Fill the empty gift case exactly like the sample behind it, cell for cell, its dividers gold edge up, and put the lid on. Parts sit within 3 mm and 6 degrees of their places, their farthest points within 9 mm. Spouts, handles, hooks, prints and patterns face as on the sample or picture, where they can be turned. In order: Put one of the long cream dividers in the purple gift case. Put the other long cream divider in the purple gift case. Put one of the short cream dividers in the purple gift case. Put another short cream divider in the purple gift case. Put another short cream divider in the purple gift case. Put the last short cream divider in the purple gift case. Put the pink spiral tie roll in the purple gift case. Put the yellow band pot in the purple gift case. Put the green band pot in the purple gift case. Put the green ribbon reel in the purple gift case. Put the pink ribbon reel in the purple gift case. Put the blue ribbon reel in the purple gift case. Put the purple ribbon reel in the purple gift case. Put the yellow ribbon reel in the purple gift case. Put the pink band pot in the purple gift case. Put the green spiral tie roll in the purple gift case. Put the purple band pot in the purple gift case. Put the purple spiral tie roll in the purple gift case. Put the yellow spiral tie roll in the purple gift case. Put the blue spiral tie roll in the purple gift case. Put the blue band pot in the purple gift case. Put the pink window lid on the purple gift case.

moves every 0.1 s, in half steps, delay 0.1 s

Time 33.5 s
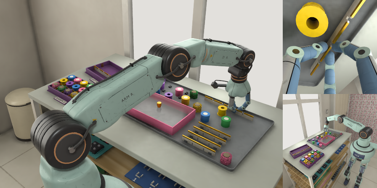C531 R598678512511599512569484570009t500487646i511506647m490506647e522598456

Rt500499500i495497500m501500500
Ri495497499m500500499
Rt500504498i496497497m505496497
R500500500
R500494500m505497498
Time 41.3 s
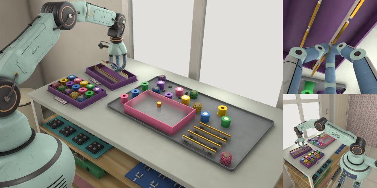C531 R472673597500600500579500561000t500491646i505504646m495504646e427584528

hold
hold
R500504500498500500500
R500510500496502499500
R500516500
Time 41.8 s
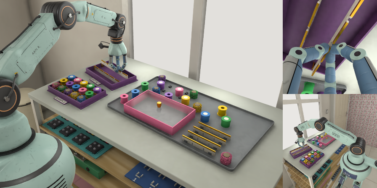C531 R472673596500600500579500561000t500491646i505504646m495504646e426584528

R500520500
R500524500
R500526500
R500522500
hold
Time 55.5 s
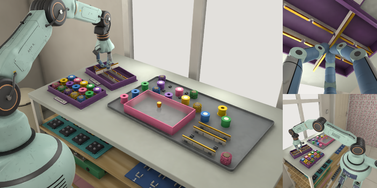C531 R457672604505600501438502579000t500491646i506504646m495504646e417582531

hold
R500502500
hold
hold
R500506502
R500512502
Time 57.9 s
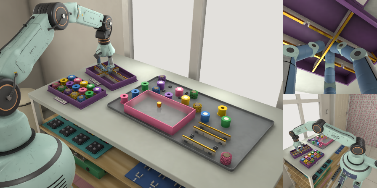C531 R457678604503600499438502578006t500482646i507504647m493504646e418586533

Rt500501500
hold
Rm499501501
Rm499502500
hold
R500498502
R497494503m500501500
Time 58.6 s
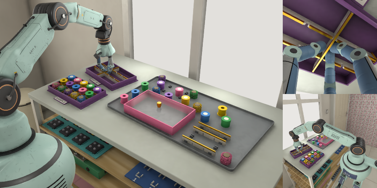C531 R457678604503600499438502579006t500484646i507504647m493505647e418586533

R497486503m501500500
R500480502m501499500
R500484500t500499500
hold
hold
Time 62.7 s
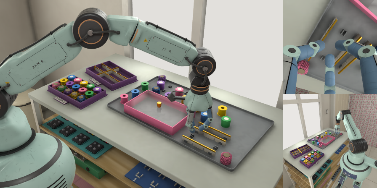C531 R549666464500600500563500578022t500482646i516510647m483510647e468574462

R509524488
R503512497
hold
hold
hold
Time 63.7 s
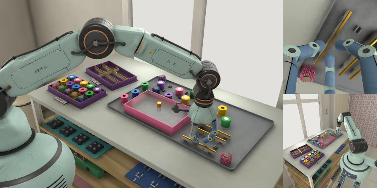C531 R551674460499600500566500575022t500482646i516510647m483510647e471580460

R500516500
R500508500
hold
hold
Rt500505500i495497500m505497500
hold
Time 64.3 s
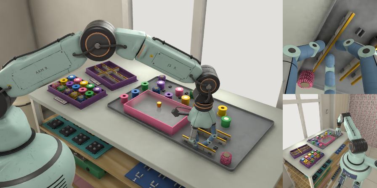C531 R551677460500600500566500575021t500482646i516510647m484510647e472581460

Rt500505500i495497500m505497500
Rt500505500i495497499m506497499
Rt500505500i495497499m505497499
Rt500505500i495497500m505497500
Rt500499500m500499500
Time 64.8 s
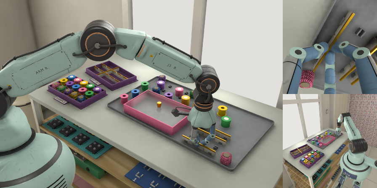C531 R551677460500600500566500575006t500489647i509506647m491506647e472581460

Rt500499499i495497499
R500502500t500508496i493495495m508495495
Rt500518491i482489486m520488486
Rt500526485i473484476m529483476
Rt500527482i471482473m530482473
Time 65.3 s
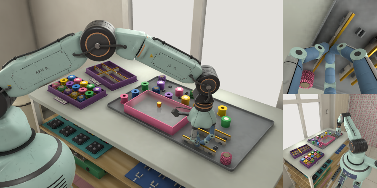C531 R551677460500600500566500575000t500491646i505504646m494504646e472581460

R500498500t500526483i472482474
R500490502
R500476502
R499454504500496500500
R493436511500492500500
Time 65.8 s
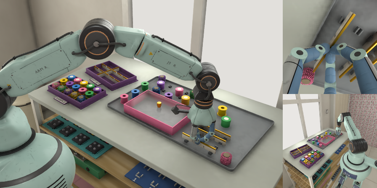C531 R551674460499600500566500575000t500492646i505504645m494504646e471580460

R479430532500486500500
R465436554500480500500
R453456574500478500500
R444480584500478500500
R441494591500476500500
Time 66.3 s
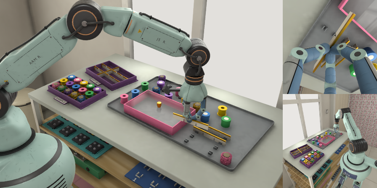C531 R542659473500600500553500585000t500492646i505504645m494504646e463568465

R441498591500478500500
R440500593500478502500
R440500593500476502500
R438500593500476500500
R439500591502478500500
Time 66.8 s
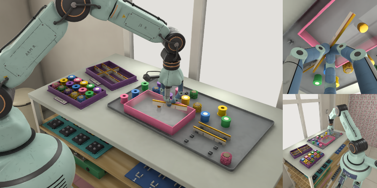C531 R526659499500600499533501595000t500492646i505504645m494504646e451559479

R441498589502478502500
R440500593500476502500
R441500591500478500500
R438500593502478500500
R441498589502478500500
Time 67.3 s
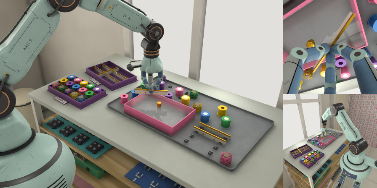C531 R507658526500600500510500600000t500492646i505504645m494504646e439555493

R441500589500478500500
R441500591500476502500
R438500593502476502500
R441500591502478500500
R438500593502478500500
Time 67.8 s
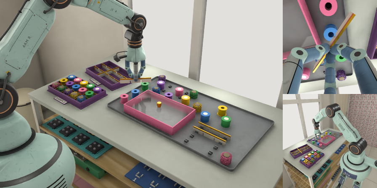C531 R493658548500600500490500600000t500492646i505504645m494504646e432556502

R438500593502476500500
R439502591500476500500
R439502591500478500500
R441500591502478500500
R441500591502478500500
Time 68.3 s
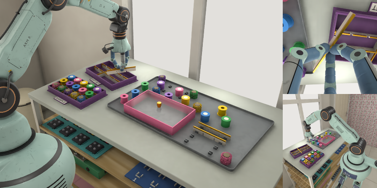C531 R474658576500600500467501594000t500492646i505504645m494504646e423563515

R439500591502476500500
R439504591500476502500
R439508591500478502500
R441514589502478500500
R444520584502478500500
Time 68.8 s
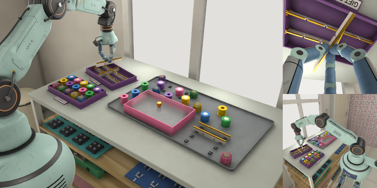C531 R458660601500600499447501585000t500492646i505504645m494504646e418577528

R452528569502480500500
R464536551502484500500
R479534530502490500500
R493526513
R499514504
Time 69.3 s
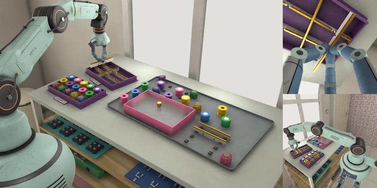C531 R450667613500600500437500578000t500492646i505504645m494504646e416589535

hold
hold
R502502498500500498500
R504506499501498496500
R504510499501498496500
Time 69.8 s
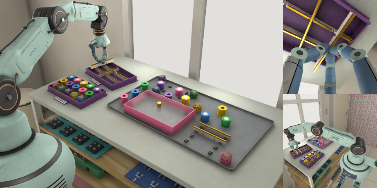C531 R450669613501600500437500578000t500492646i505504645m494504646e416590535

R502510498499500496500
R500510500
R500510500
R500506498
R498502498
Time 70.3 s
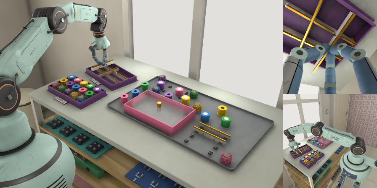C531 R450672613503600500437502577000t500492646i505504645m494504646e415590536

R497502497
R498504500500500502500
R502504500497500503500
R502504500497500503500
hold
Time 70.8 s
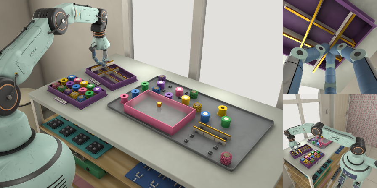C531 R450672613502600499437502577000t500492646i505505645m494505646e416591536

R500502500
hold
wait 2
R500506500
R500512500
R500516500
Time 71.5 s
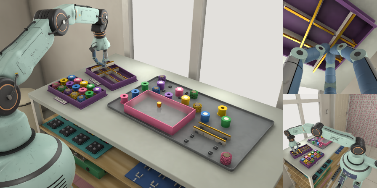C531 R450673613501600499437502577000t500492646i505505645m494505646e416592536

R500518500
R500520500
R500520500
R500514500
hold
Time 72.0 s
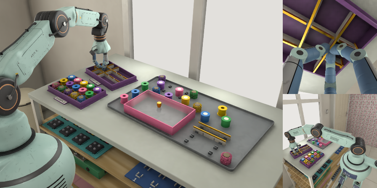C531 R450677613501600499437502577000t500492646i505505645m494505646e416594537

R500502500
R500500500
hold
hold
Rt500494498i502499501m499499501
Rt500491498
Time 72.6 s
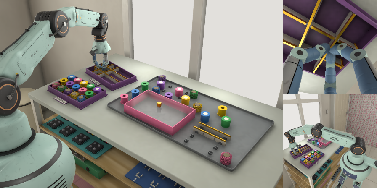C531 R450677613501600499437502577000t500490646i505504646m494504646e416594537

Rt500491498
Rt500491499
Rt500497502
Rt500501503
Rt500503502
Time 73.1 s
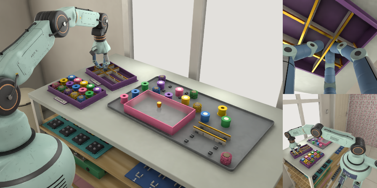C531 R450677613501600499437502577008t500480645i507504647m493504647e416594537

hold
hold
R500498502
R498494502
R498486502
R500480502
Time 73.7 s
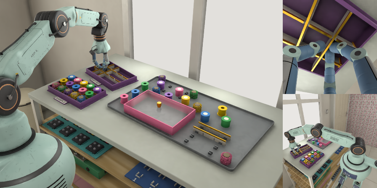C531 R450677613501600498437502577007t500482646i507504647m493504647e416594537

R500484500
R500494500
hold
hold
R500490500t500499500i509506500m491506500
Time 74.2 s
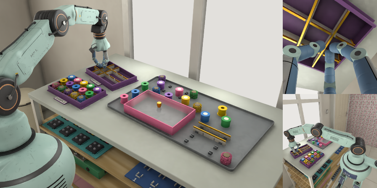C531 R450674613501600499437502577007t500482646i507504647m493504647e416593536

R503478497500502500500
R514464485500508500500t500499500
R527458471500512500500
R546464451500518500500
R560476431500524502500
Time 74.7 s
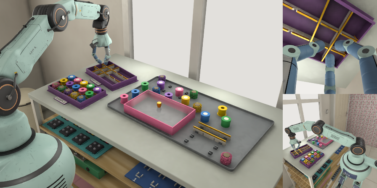C531 R456665607501600499444502583021t500481646i516509647m484510647e418584532

R566488423500526502500
R569498421500526500500
R569500421500526500500
R569500421498526500500
R569500421498526500500
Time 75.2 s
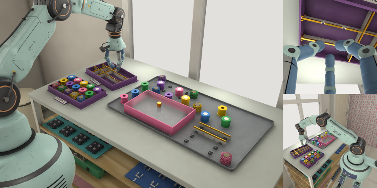C531 R472664588500600499464501593022t500481646i516510647m484510647e424573523

R571500420500526500500
R571500420500526500500
R571500420498526500500
R571500422498526500500
R568500423500524500500
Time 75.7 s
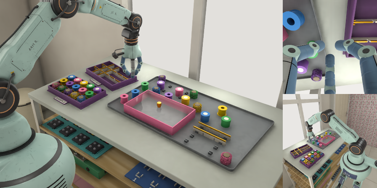C531 R492664566499600499488501599022t500481646i516510647m484510647e433568513

R569500421500524500500
R569500419498526498500
R569500419498526498500
R569500421500526500500
R571500422500526500500
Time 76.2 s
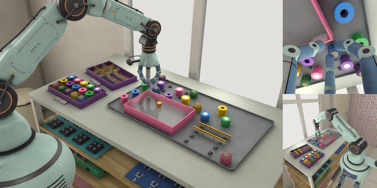C531 R511664544500600499512501599022t500481646i516510647m484510647e443567503

R569500421500526500500
R569500421500526500500
R567502421498524500500
R569500419498526498500
R569500421500526498500
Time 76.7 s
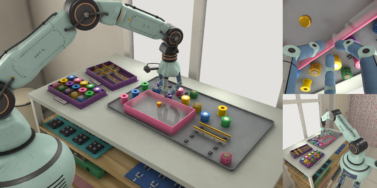C531 R530664522499600499536501593022t500481646i516510647m484510647e455571493

R568502423500524500500
R569506421500526500500
R569510419500526500500
R564512424500524498500
R555518436500520498500
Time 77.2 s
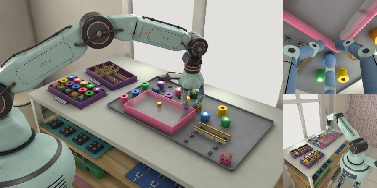C531 R550666498499600500560500580022t500481646i516510647m484510647e469584478

R544522450498516500500
R527522469498510500500
R511518486500506498500
R503510497
hold
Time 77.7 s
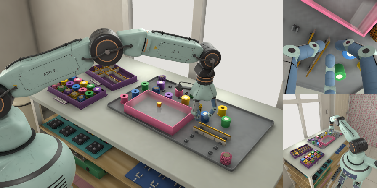C531 R557671490500600500567500574022t500481646i516510647m484510647e474592474

hold
hold
R500500500 B495500500
B483500500
B470499500
B463499501
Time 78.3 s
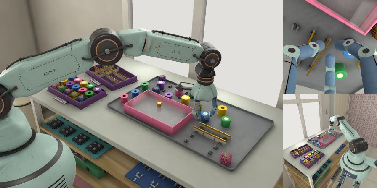C531 R560670488500600500567500575022t500481646i516510647m484510647e479592470

B466499501
B480500500
hold
hold
hold
